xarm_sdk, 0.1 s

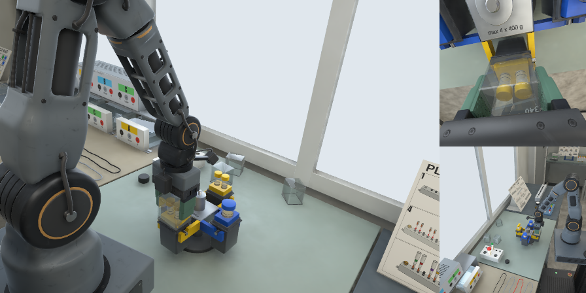R 323 -55 149, 0 0 -100, -21 -98 0, 61. Base. Camera -191 -369 591, 83 35 -43, 43 -90 9
arm.set_servo_cartesian([322.6, -55.5, 148.9, -179.9, -0.1, -12.0])
arm.set_gripper_position(554)
base.move(0.0, 0.0, 0.0)

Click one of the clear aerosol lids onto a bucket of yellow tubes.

arm.set_servo_cartesian([323.5, -55.3, 139.8, -179.9, -0.3, -12.1])
arm.set_gripper_position(457)
